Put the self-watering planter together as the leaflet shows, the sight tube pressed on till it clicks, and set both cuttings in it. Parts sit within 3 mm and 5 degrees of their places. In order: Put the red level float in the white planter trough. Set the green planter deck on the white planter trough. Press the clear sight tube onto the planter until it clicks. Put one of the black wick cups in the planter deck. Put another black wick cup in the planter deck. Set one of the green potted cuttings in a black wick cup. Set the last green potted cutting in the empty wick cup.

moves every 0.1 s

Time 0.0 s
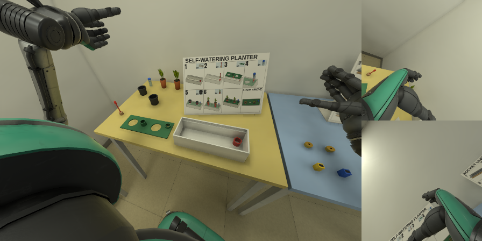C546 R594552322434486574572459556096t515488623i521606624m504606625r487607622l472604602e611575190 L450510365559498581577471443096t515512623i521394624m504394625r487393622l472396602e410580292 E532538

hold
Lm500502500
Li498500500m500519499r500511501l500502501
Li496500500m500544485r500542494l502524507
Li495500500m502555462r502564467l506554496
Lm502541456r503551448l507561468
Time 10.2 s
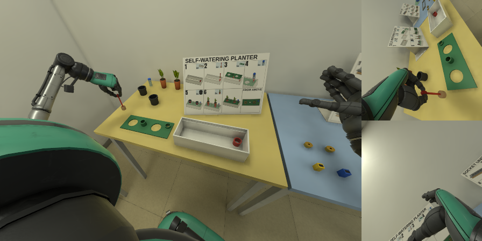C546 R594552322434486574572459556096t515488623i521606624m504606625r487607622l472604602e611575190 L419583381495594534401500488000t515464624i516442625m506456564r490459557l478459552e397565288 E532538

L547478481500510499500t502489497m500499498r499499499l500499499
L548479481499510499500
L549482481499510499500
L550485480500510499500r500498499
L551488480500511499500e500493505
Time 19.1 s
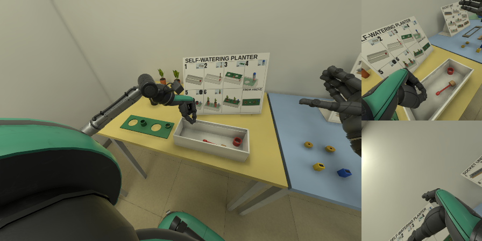C546 R594552322434486574572459556096t515488623i521606624m504606625r487607622l472604602e611575190 L512589333531590471437496422000t515460624i517448625m506456568r490459560l479459555e409578294 E532538

L524488491491488494500e526522504
L520489492493491495500e523517504
L516491494495493496500e518512503
L510494496497495498500e513508502
L505496498498498499500
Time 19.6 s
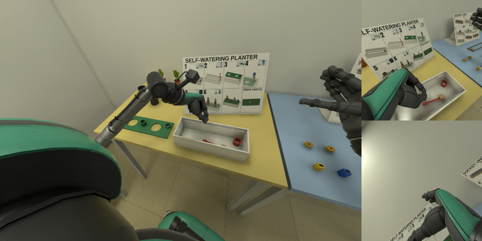C546 R594552322434486574572459556096t515488623i521606624m504606625r487607622l472604602e611575190 L522584329544584467451491414000t515460624i517448625m506456568r490459560l479459555e420586296 E532538

hold
hold
L501512499500499500500
L502525499499498500500t501499500i500500499m500500501r500500501
L503532499498498500500t500506500i499493500m500500504r500500502l501501502
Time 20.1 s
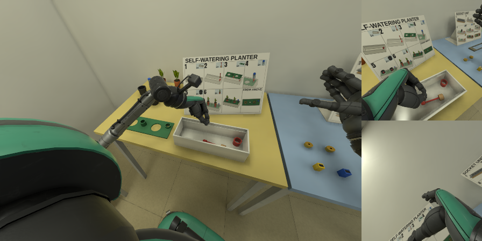C546 R594552322434486574572459556096t515488623i521606624m504606625r487607622l472604602e611575190 L523589328544583466452490413000t515460624i517448625m506456568r490459561l479459555e420588294 E532538

L503533499498498501500t500513501i498486501m500500506r500501505l500501504
L502531499t500513501i498486501r500501505
L501526499r500501503l500501502
L500522499r500500501l500500501
L499521500l500500501
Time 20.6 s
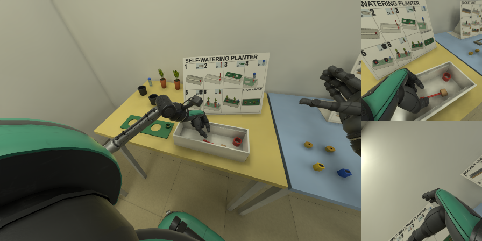C546 R594552322434486574572459556096t515488623i521606624m504606625r487607622l472604602e611575190 L524604328544582465453488412014t515473625i515433626m507456574r490460566l479461559e419591287 E532538

L499522500
L500522500
L500521499
L500519499
L499512500
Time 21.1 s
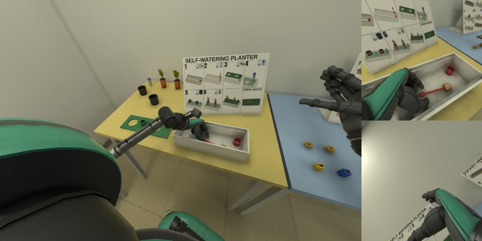C546 R594552322434486574572459556096t515488623i521606624m504606625r487607622l472604602e611575190 L524616328544582465453488412014t515474625i515433626m507456574r490460566l479461560e418593283 E532538

hold
hold
L499506501
L498510502
L497510501
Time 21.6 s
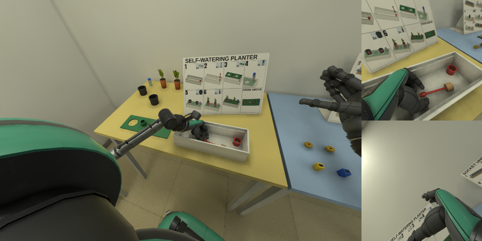C546 R594552322434486574572459556096t515488623i521606624m504606625r487607622l472604602e611575190 L524617329546582466453489412013t515474625i516436625m507456574r490460566l479461560e418593283 E532538

hold
Li497495501
hold
hold
L497507499500501501500i496494501
L497506499502502499500i496493501
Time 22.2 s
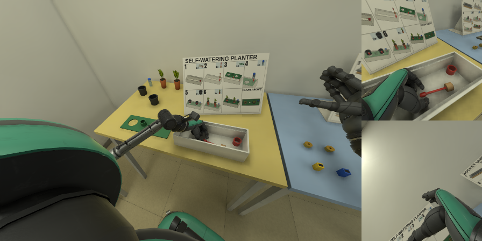C546 R594552322434486574572459556096t515488623i521606624m504606625r487607622l472604602e611575191 L524617329547582467452492413013t515474625i516436625m507456574r490460566l479461560e417593282 E532538

L497505500503502498500
L497504500503501499500i496493501
L498504500502501500500i496492501
hold
hold
Lt500496500i499498501
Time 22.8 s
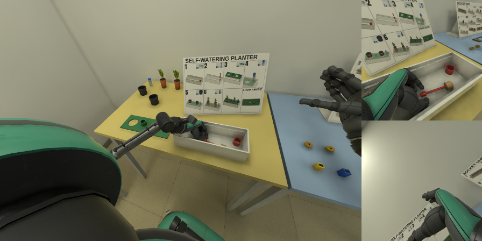C546 R594552322434486574572459556096t515488623i521606624m504606625r487607622l472604602e611575190 L524617329548582470450498414013t515474625i515435625m507456574r490460566l479461560e415593280 E532538

Lt500493500i500503501
hold
Lt500494500i501505500
Lt500494500i501507500
Lt500494500
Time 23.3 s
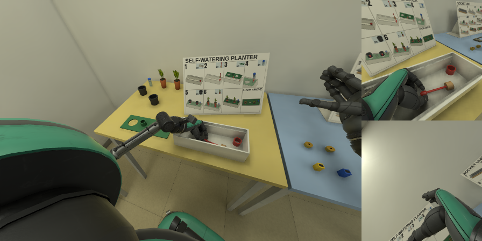C546 R594552322434486574572459556096t515488623i521606624m504606625r487607622l472604602e611575190 L524617329548582470450498413003t515465625i516439626m507456574r490460566l479461560e415593280 E532538

Lt500494500i500507500
Lt500496498i500506498
Lt500492497i501510496m500500498r500500498l500500498
L499504499t501488495i502514494m500500497r500500497l501500497
Li502513495m500500497
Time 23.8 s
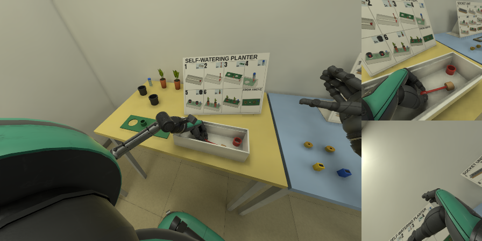C546 R594552322434486574572459556096t515488623i521606624m504606625r487607622l472604602e611575190 L524617329548582470450497413000t516464625i516442626m507456572r490460564l479461558e415593280 E532538

Lm500500497r500500497l501499497
Li501512496m500500497r500500497
Lm500500497l500500498
Lm500500497r500500497l500500498
Lt500491497i501509497
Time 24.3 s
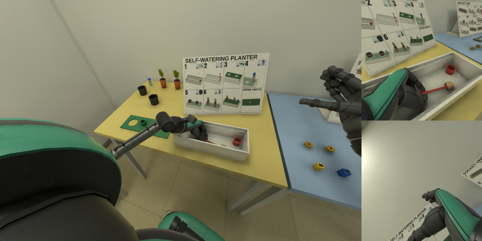C546 R594552322434486574572459556096t515488623i521606624m504606625r487607622l472604602e611575190 L524617329548582470450497413000t515463624i516442626m507456568r490460560l479460554e415593280 E532538

L500503500501502503500t501497499i501503499m500500501r500499500l500499500
L501503500502504506500t500501500i500499500r500500502l500500501
L501503501503505507500t500501500i500498500
L501503501503505506500t500501500i500497500
L501503501t499502500i499496501
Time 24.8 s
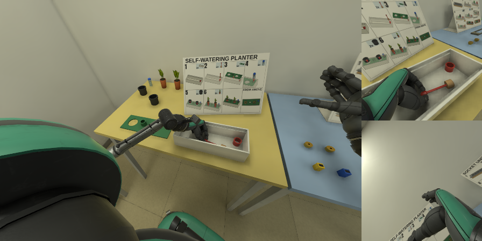C546 R594552322434486574572459556096t515488623i521606624m504606625r487607622l472604602e611575190 L524617330540587471445497417002t517466625i517442625m507456569r491460561l479460555e417592284 E532538

L500503500500501502500t499504500i499493501m500500501r500500501l501500501
Lt498505499i498492500m500500502r500500502l500500502
Li498491500m500501503r500499503l500500503
Lt498504500i498491501m500501503r499499503l500500502
Li498491501m500500504r499500503l500501503
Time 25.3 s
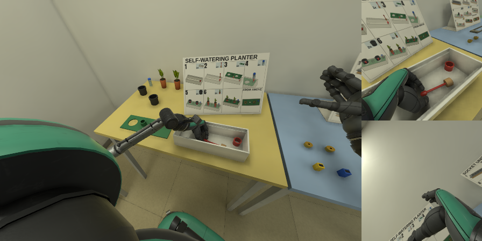C546 R594552322434486574572459556096t515488623i521606624m504606625r487607622l472604602e611575190 L524617330538588471444497417007t516470624i516439624m507457571r491460563l479460557e417592285 E532538

Lt499497500i499498501m500500502
Lt500491498i500504499m500500498r500500499l500500499
Lt500488497i501508498r500500497l501500497
Li501508498m500500497
Lm500500497r500500497l501499498
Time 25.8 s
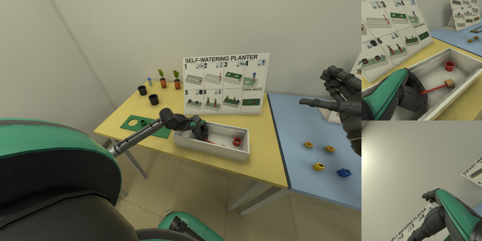C546 R594552322434486574572459556096t515488623i521606624m504606625r487607622l472604602e611575190 L524617330538588471444497417000t516464623i516441623m507457571r490460563l479461557e417592285 E532538

Lm500500497r500500497l501499498
Lm500500497l500500498
L500500500t500494499i501506499m500500497r500500497l500500498
L500494499m500500497l500500498
L500487499t500493498m500500497r500499497l500499498
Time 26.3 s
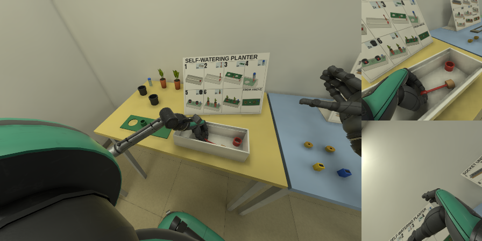C546 R594552322434486574572459556096t515488623i521606624m504606625r487607622l472604602e611575190 L524616329538588471444496417000t516464623i516441624m507457566r490460559l479460554e417591285 E532538

L500482500t500495499i500504499m500500497l500499498
L500481500t500498500i500501500m499499499r500499499
L500482500t500499500m499499501r500498500l501500500
L500484500t500498499i500503499r500499501l501500501
L500490500m500500502
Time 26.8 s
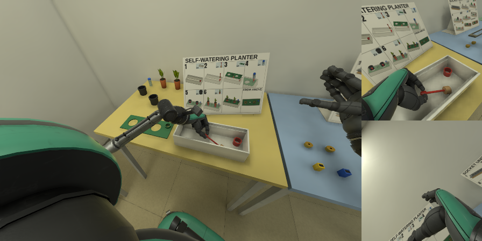C546 R594552322434486574572459556096t515488623i521606624m504606625r487607622l472604602e611575190 L524608329538588471444496417001t515464624i516441625m506456565r490458558l479459552e417590288 E532538

Lr500500501l500500501
hold
Lt501498500m500500501l500501501
L500499499500501500500r500500501
L502496498502501502500
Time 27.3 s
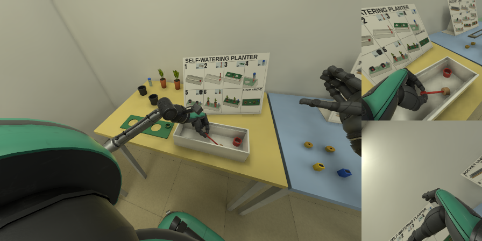C546 R594552322434486574572459556096t515488623i521606624m504606625r487607622l472604602e611575190 L524606329538588470444496418000t515464623i516442624m506456566r490458559l479460554e418590289 E532538

L505493496503501504500
L508490494504501505500
L509489493505501507500
L510488492507501508500
L512488491507501508500t500497499
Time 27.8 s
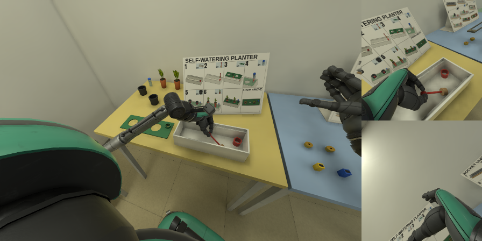C546 R594552322434486574572459556096t515488623i521606624m504606625r487607622l472604602e611575190 L527602327529593477443497418000t516463624i516442624m506456567r490458560l479460554e424589295 E532538

L513490490506502508500i500503499r500500499
L514491489507502509500t500496499i501504499m500500499l500499499
L515492488507502509500t500496499i501504499m500499498r499499498
L515493488507502508500t499503502i499496502m500500508r500501507l500501506
L515494488507501508500t499501502i499498502
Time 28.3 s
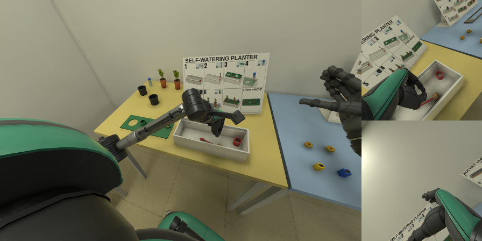C546 R594552322434486574572459556096t515488623i521606624m504606625r487607622l472604602e611575190 L534597321512599490440499420000t516460623i517445624m506456567r490458560l478460554e438590302 E532538

L515496488507501508500t499500502i499499502
L514498489506502508500t500496500i500503500
L512500491505502507500t500495500i501505500
L506500495i501505500
Lt500498500i501505500
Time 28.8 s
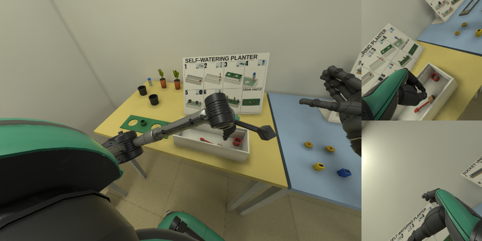C546 R594552322434486574572459556096t515488623i521606624m504606625r487607622l472604602e611575190 L540596316500600500439500421000t515458625i516445626m506456574r490459566l478461559e450589306 E532538

Lt501494498i501505498m500500499
L498500501499500499500r500500499
L496500503497499496500t500500499i499499499
L493501506494499492500t500509500i499493500m500500501r500501500
L490502508492499489500t500513500i499491500
